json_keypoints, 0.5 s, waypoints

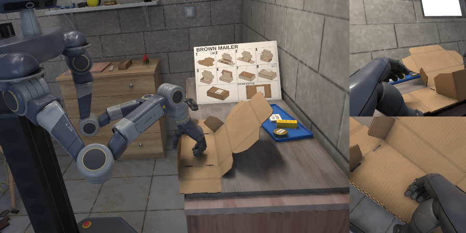R 521 -81 865, -35 14 -92, 93 14 -33, 59, tips 15 6 124, 21 79 125, 4 80 123, -11 79 120, -28 82 109. L 519 158 882, 55 -66 -51, -66 2 -75, 78, tips 15 0 125, 21 -93 125, 4 -93 125, -13 -94 121, -27 -95 107. Base. Camera 570 -968 1390, -8 91 -41, 99 5 -9
{"right": {"points": [563.2, -98.2, 976.0, 484.0, -87.0, 878.2, 557.5, -75.6, 851.8], "thumb": [15.3, 5.5, 124.4], "index": [20.8, 78.9, 125.5], "middle": [4.1, 79.9, 123.0], "ring": [-11.3, 78.7, 120.0], "little": [-27.5, 81.9, 109.1]}, "left": {"points": [452.7, 237.4, 943.2, 486.6, 159.1, 845.7, 551.2, 156.9, 918.8], "thumb": [15.2, -0.5, 124.9], "index": [21.0, -93.2, 125.2], "middle": [3.9, -93.1, 125.1], "ring": [-12.6, -94.0, 121.3], "little": [-27.4, -94.6, 107.2]}, "base": [0.0, 0.0, 0.000]}

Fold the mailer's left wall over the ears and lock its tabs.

{"right": {"points": [564.2, -99.7, 955.7, 478.3, -88.5, 863.0, 553.4, -77.0, 831.4], "thumb": [14.9, 7.9, 125.0], "index": [20.8, 85.1, 125.9], "middle": [4.1, 85.1, 125.0], "ring": [-12.4, 81.1, 121.5], "little": [-27.6, 81.9, 109.1]}, "left": {"points": [460.3, 234.5, 918.6, 506.6, 156.1, 826.4, 563.2, 156.8, 906.1], "thumb": [15.3, -0.1, 124.0], "index": [21.0, -93.1, 125.2], "middle": [3.9, -93.3, 125.1], "little": [-27.3, -94.6, 107.2]}}
